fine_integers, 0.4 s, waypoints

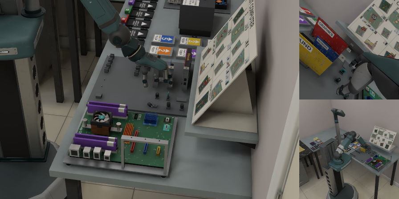R 150 634 62, 2 10 -99, 16 98 11, 49, tips 15 4 125, 16 93 126, 6 43 74. Base. Camera 1537 563 1040, -80 2 -60, 1 100 2
15014,63411,6217,2493,31147,1640,4926,1532,407,12474,1560,9341,12553,604,4326,7434,0,0,0

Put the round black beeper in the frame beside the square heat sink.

14947,63350,5657,2501,31139,1644,2522,1523,1984,12475,1561,7422,12545,602,4325,7421,5,0,-4
